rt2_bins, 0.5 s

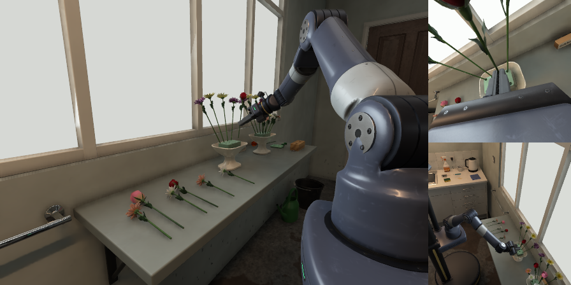R 448 -567 213, 83 -11 -55, -28 -93 -23, 3. Base. Camera 205 390 324, 36 -91 -21, -93 -37 0

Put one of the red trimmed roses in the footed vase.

0 137 125 127 127 123 127 244 128 128 128
